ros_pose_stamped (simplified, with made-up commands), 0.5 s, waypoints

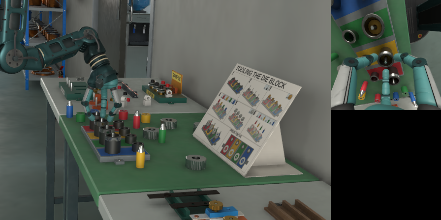R 326 37 882, 0 0 -100, -67 75 0, 44, tips 0 -30 153, 26 15 152, -26 15 152. Base. Camera -14 -1561 1296, 32 92 -23, 95 -31 6
pose: {position: {x: 0.3262, y: 0.0370, z: 0.8819}, orientation: {x: -0.357, y: 0.934, z: 0.000, w: 0.000}}
gripper: {position: 0.0435}
thumb: {thumb_x: 0.0000, thumb_y: -0.0303, thumb_z: 0.1526}
index: {index_x: 0.0259, index_y: 0.0149, index_z: 0.1524}
middle: {middle_x: -0.0260, middle_y: 0.0150, middle_z: 0.1522}
base: {forward: 0.0000, left: 0.0000, turn_left: 0.000}

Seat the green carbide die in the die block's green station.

pose: {position: {x: 0.3269, y: 0.0389, z: 0.8959}, orientation: {x: -0.363, y: 0.932, z: 0.000, w: 0.002}}
gripper: {position: 0.0460}
thumb: {thumb_x: 0.0000, thumb_y: -0.0308, thumb_z: 0.1526}
index: {index_x: 0.0277, index_y: 0.0153, index_z: 0.1523}
middle: {middle_x: -0.0271, middle_y: 0.0155, middle_z: 0.1522}
base: {forward: 0.0003, left: 0.0000, turn_left: -0.001}
